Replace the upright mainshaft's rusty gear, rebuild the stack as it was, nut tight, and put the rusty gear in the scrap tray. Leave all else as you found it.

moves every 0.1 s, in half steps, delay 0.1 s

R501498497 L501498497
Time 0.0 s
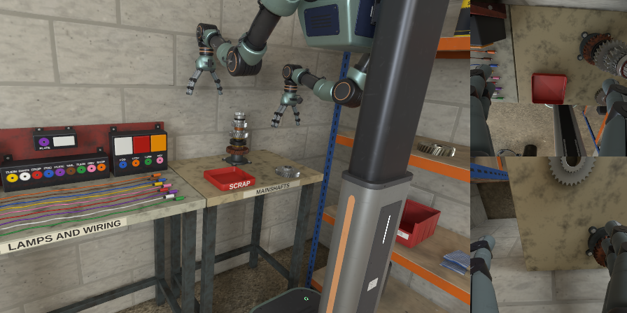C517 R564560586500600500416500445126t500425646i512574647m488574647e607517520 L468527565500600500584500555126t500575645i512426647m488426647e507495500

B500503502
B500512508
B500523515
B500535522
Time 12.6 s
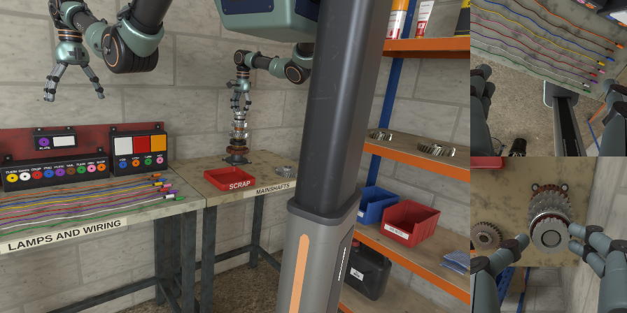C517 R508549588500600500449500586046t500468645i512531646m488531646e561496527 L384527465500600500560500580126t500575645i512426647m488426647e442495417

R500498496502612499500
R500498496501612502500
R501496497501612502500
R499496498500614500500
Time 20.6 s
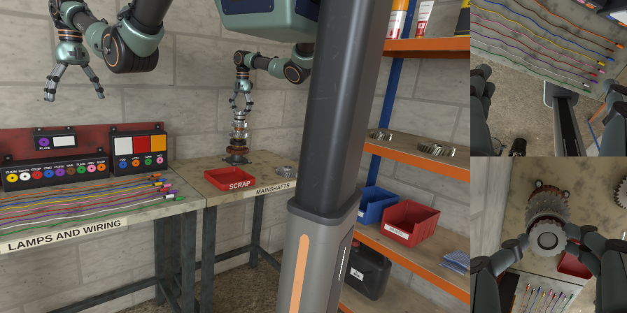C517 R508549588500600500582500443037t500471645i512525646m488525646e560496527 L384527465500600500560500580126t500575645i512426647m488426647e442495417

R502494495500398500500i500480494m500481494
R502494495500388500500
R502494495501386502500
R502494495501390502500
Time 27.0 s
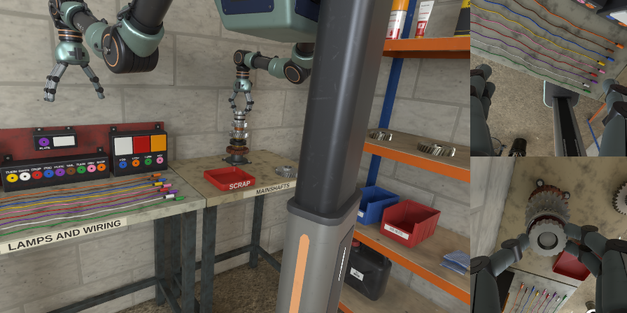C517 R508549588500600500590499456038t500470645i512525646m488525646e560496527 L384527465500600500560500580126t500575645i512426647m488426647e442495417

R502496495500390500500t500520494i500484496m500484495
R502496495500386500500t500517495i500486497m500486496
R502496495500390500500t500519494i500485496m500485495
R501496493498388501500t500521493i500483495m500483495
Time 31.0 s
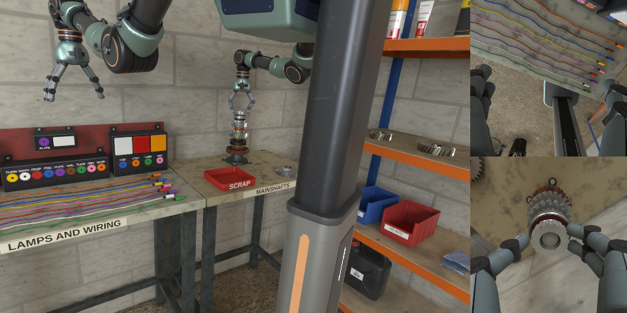C517 R508548588500600500400500499044t500468645i512529646m488530647e561496528 L384527465500600500560500580126t500575645i512426647m488426647e442495417

R503496496500612500500
R503496496500610500500
R501496497502612499500m500499500
R500498496502612499500
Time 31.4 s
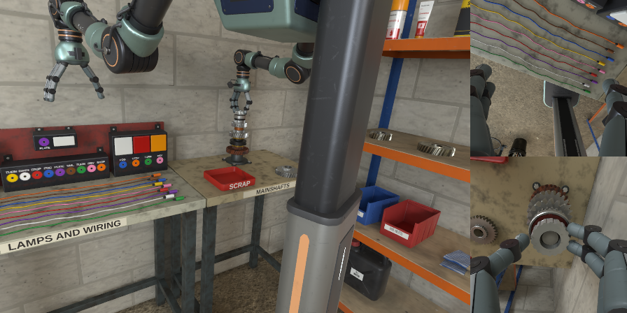C517 R508548588500600500441500581044t500468645i512529646m488529646e561496528 L384527465500600500560500580126t500575645i512426647m488426647e442495417

R500498496500612500500i500498500
R500496496500612500500
R500496496500610500500
R500498496500612500500
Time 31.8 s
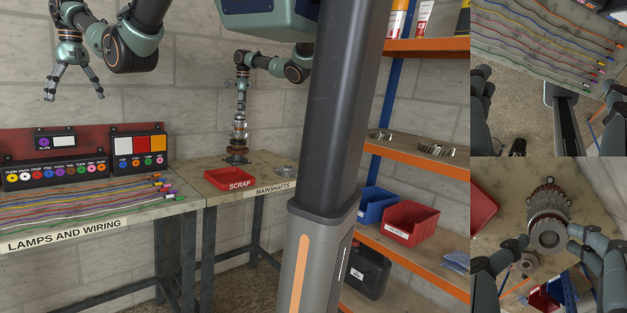C517 R508548588501600500520500598043t500468645i512529646m488528646e560496528 L384527465500600500560500580126t500575645i512426647m488426647e442495417

R501498497500610500500
R501496497502612499500
R501496497502612499500
R500498496501612502500i500500499
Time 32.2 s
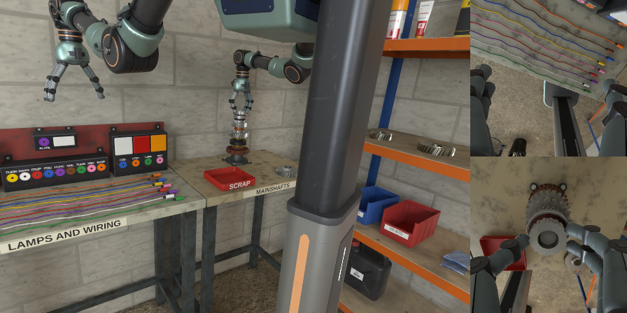C517 R508548588501600500586500551043t500468645i512528646m488528646e560496528 L384527465500600500560500580126t500575645i512426647m488426647e442495417

R501498497501610502500
R502496499500610500500t500505500i500496500m500496500
R501496497500612500500i500497501
R501498497500590500500t500499500i500497501m500496500
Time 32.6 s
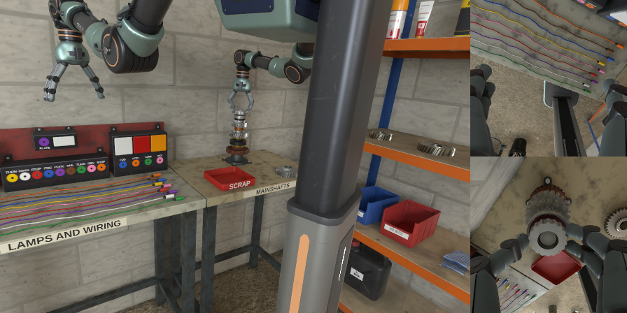C517 R508548588500600500595500470041t500469646i512527646m488527646e560496528 L384527465500600500560500580126t500575645i512426647m488426647e442495417

R503498496500540500500t500504499i500498500
Rt500515496i500490497m500490497
Rt500525492i500484495m500484495
R501496497502500499500t500527490i500482494m500482494
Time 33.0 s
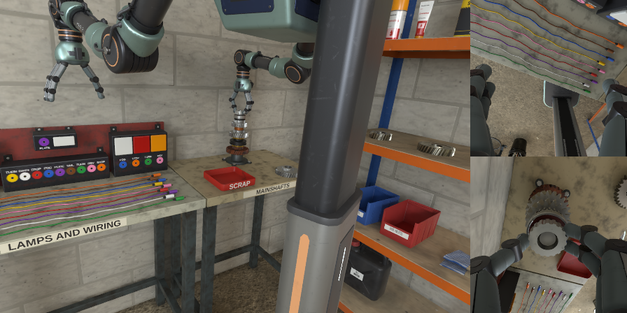C517 R508548588499600499583500444038t500470645i512525646m488525646e560496528 L384527465500600500560500580126t500575645i512426647m488426647e442495417

Rt500527490i500481494m500481494
hold
R503496496500476500500
R502496495500432500500
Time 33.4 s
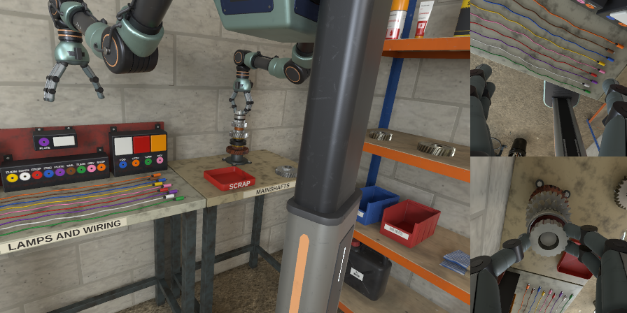C517 R508548588500600500584500446036t500472645i512525646m488525646e560496528 L384527465500600500560500580126t500575645i512426647m488426647e442495417

R502496495500402500500
R502496495500392500500
R502496495500388500500
R502496495500388500500
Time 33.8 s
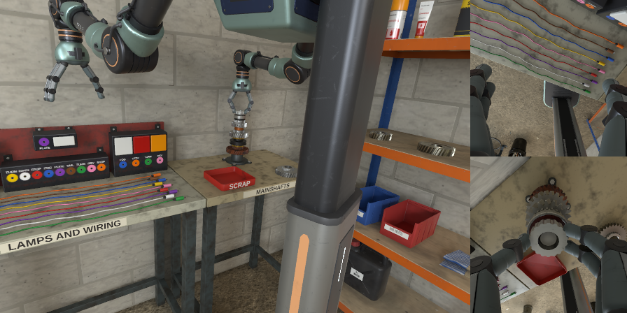C517 R508548588500600500600500503036t500472645i512525646m488525646e560496528 L384527465500600500560500580126t500575645i512426647m488426647e442495417

R502496495500386500500
R503496494500390500500
R503496494500388500500
R503496494500390500500
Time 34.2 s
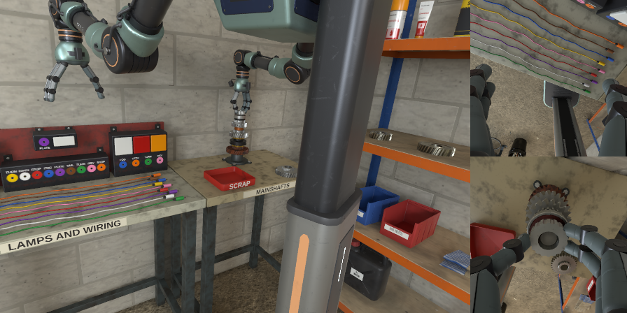C517 R508548588500600500558500582036t500472645i512525646m488525646e560496527 L384527465500600500560500580126t500575645i512426647m488426647e442495417

R503496494500388500500
R503496494500390500500
R504496495500388500500
R504496495499390498500t500525491i500479493m500480494
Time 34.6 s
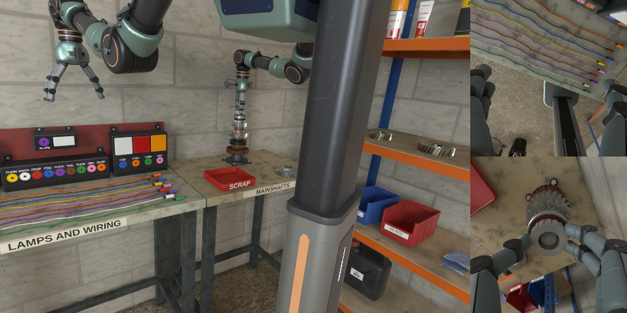C517 R508548588500600500480500598036t500472645i512525646m488525646e561496527 L384527465500600500560500580126t500575645i512426647m488426647e442495417

R504496495499388498500
R504496495500388500500
R504496495500388500500
R504496495500388500500
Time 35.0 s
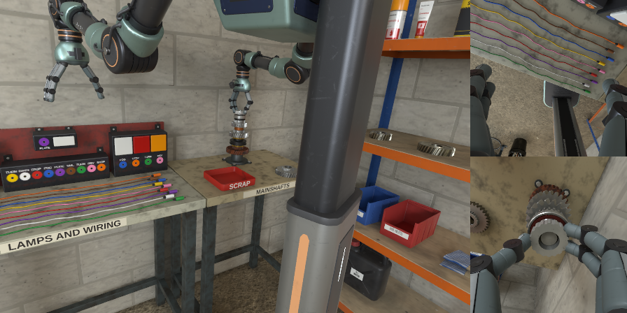C517 R508548588500600500420500560036t500472645i512525646m488525646e561496527 L384528465500600500560500580126t500575645i512426647m488426647e442495417

R504496495499388498500
R504496495499388498500
R504496495500388500500
R504496495500390500500
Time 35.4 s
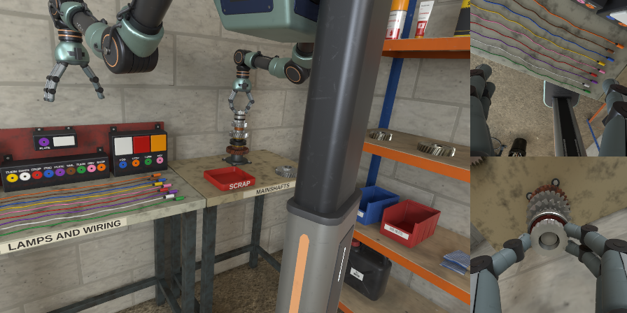C517 R508548588500600500404500472036t500472645i512525646m488525646e561496528 L384527465500600500560500580126t500575645i512426647m488426647e442495417

R503494496502390499500
R503494496501390497500
R503492496499388498500
R503492496500388500500
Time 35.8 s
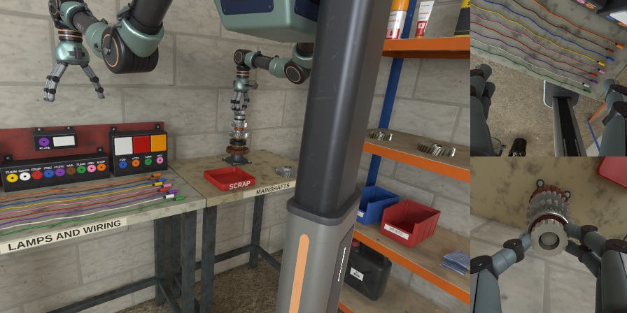C517 R508548588500600500455500411036t500472645i512525646m488525646e561496528 L384527465500600500560500580126t500575645i512426647m488426647e442495417

R503492496500390500500
R503494496500390500500
R503494496500416500500
R503494496500458500500
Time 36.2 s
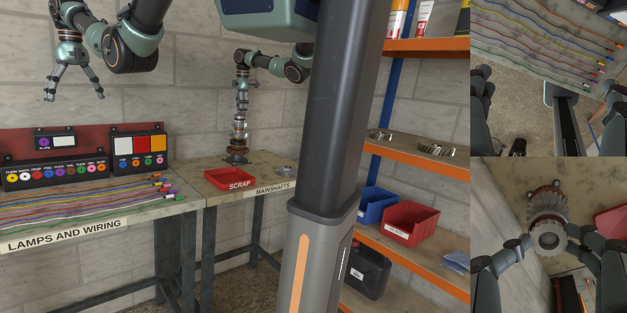C517 R508547588500600500525500403036t500472645i512525646m488525646e560496528 L384527465500600500560500580126t500575645i512426647m488426647e442495417

hold
hold
R502492495
R502486495
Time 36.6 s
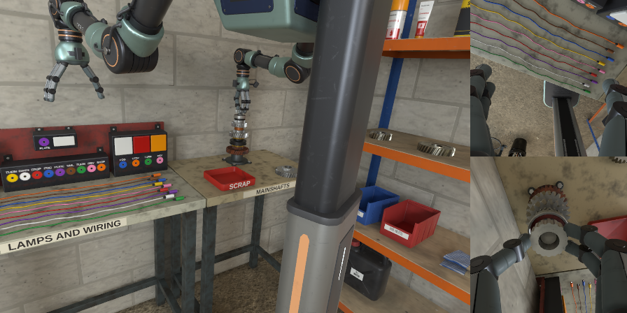C517 R508547588500600499543500410036t500472645i512525646m488525646e560496528 L384527465500600500560500580126t500575645i512426647m488426647e442495417

R504476491503504501500
R507468487505508504500
R516476478506518508500
R522488470510528510500
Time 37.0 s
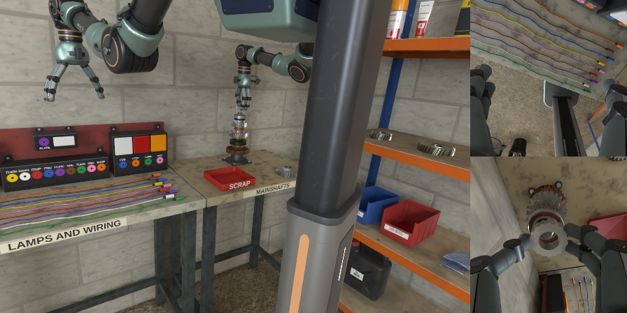C517 R509542587498600502538502408036t500472645i512525646m488525646e564495528 L384527465500600500560500580126t500575645i512426647m488426647e442495417

R526498464510534510500
R525504462510534510500
R525510462509536509500
R521514464506538506500
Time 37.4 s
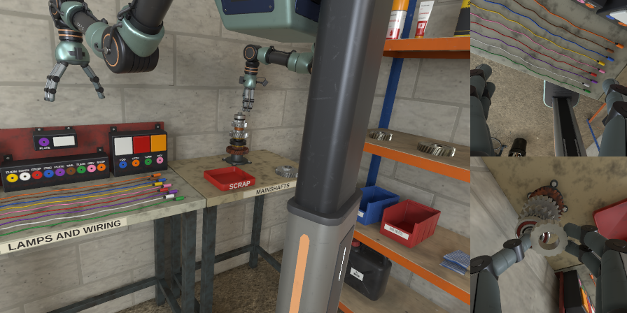C517 R514543580492599511514512402036t500472645i512525646m488525646e581491526 L384527465500600500560500580126t500575645i512426647m488426647e442495417

R521518466505538504500
R520522469504538503500
R519524472503538501500
R519528472500538500500
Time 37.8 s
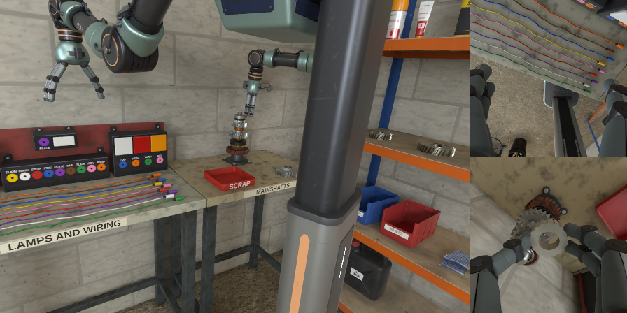C517 R518547574493598516489515402036t500472645i512525646m488525646e591488524 L384527465500600500560500580126t500575645i512426647m488426647e442495417

R519532472500538500500
R517534473500538500500
R515534474497538499500
R515536476496538500500
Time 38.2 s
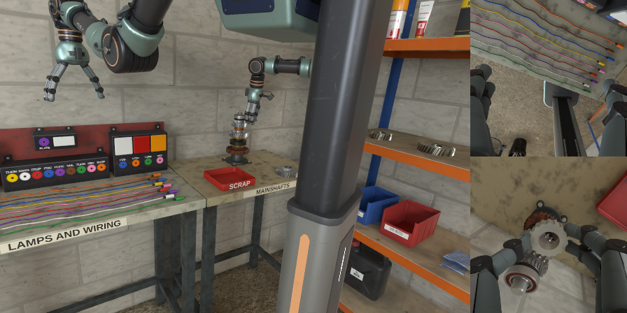C517 R522555569498598518461516409036t500472645i512525646m488525646e593492519 L384527465500600500560500580126t500575645i512426647m488426647e442495417

R514540479496538500500
R514542479494538501500
R514542479494536501500
R515542481494536501500
